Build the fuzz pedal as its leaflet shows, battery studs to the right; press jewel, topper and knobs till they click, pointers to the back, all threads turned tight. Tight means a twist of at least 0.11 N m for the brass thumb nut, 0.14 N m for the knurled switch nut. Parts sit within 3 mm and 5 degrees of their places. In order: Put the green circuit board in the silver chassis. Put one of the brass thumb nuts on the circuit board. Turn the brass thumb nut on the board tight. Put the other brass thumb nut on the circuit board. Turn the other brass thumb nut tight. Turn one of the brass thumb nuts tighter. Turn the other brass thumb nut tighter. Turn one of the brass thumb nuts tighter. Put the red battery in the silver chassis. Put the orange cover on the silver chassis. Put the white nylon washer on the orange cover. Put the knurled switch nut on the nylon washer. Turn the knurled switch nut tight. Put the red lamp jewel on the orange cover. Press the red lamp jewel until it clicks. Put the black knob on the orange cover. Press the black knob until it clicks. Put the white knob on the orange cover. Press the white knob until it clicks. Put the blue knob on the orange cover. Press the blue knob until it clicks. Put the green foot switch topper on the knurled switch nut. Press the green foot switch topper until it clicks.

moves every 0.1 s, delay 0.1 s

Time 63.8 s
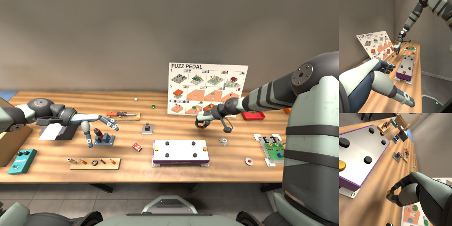C551 R538640338500600500405500531004t513529604i513552605m506538553r492536547e573535293 L439605306550567444425500433080t513510603i518411604m503411605r489410602e397529262 E500552

B481444501
B480442501
B478439501
B478440501
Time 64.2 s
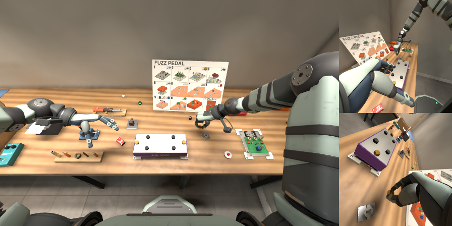C551 R537640338500600500405500531004t513529604i513552605m506538553r492536547e571535294 L438604306550567444425500433080t513510603i518411604m503411605r489410602e396529262 E500552

B480443501
B482447501
B484452501
B486461501
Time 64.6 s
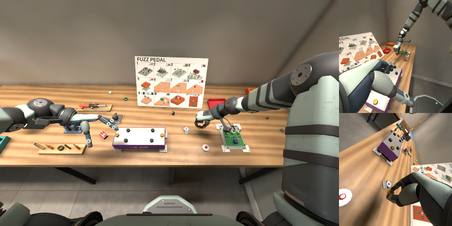C551 R537640338500600500405500531004t513529604i513552605m506538553r492536547e570536295 L438604307549567444425500433080t513510603i518411604m503411605r489410602e394529264 E500552

B490471501
B493481501
hold
hold
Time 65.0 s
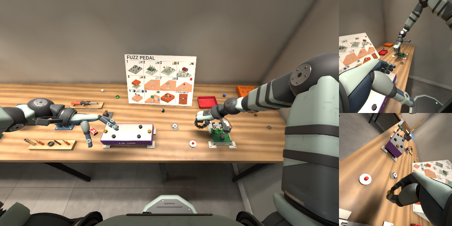C551 R536640338499600500405499531004t513529604i513552605m506538553r492536547e566536296 L438604307549567444425500433080t513510603i518411604m503411605r489410602e391530264 E500552

hold
hold
hold
hold
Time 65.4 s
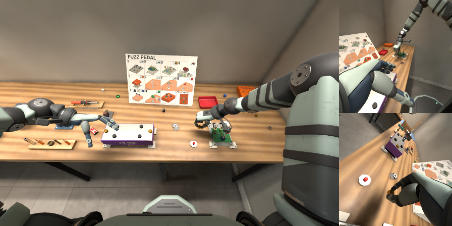C551 R537640338500600500405500531004t513529604i513552605m506538553r492536547e569535295 L439605307550567444425500433080t513510603i518411604m503411605r489410602e393529264 E500552

R505490498
R508478498500501500500
R512466496500502500500
R517458495500503500500
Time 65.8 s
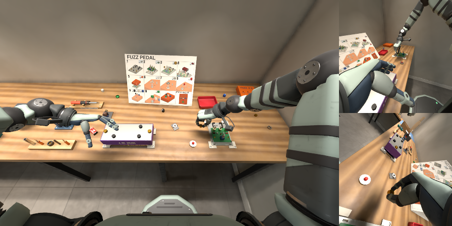C551 R539634337500600500405500532004t513529604i513552605m506538553r492536547e569529290 L438604306549567444425500433080t513510603i518411604m503411605r489410602e392529264 E500552

R525458494500504500500
R534464492500505500500
R543478491500506500500
R548494490500507500500
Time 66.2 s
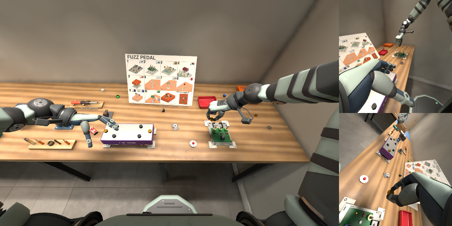C551 R552617335500600500408500538004t513529604i513552605m506538553r492536547e576520279 L438604307550567444425500433080t513510603i518411604m503411605r489410602e393529264 E500552

R547513490500507500500
R541527491500506500500
R532539494500505500500
R522545496500503500500
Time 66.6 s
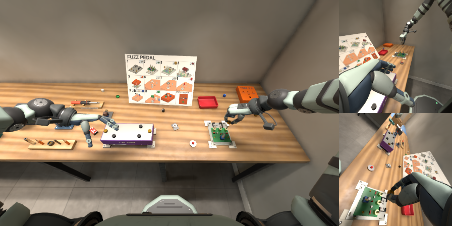C551 R570625332499600500412499547004t513529604i513552605m506538553r492536547e586527280 L438604307550567444425500433080t513510603i518411604m503411605r489410602e392529264 E500552

R516543496500502500500
R513538496500502499500
R509528497
R506518497500501500500
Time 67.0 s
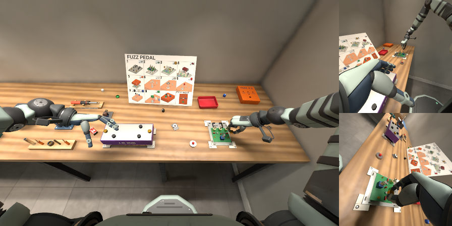C551 R577644330500600500413500550004t513529604i513552605m506538553r492536547e591538285 L438604307549567444425500433080t513510603i518411604m503411605r489410602e392529264 E500552

R503508498
R500502499
hold
hold
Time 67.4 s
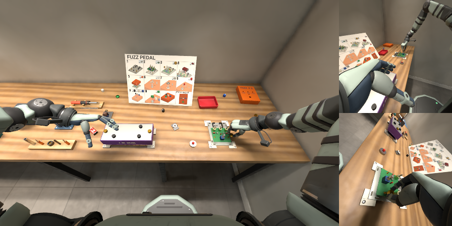C551 R578647330499600500414500551004t513529604i513552605m506538553r492536547e592540286 L438604307549567444425500433080t513510603i518411604m503411605r489410602e392529264 E500552

hold
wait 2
R499499499
hold
hold
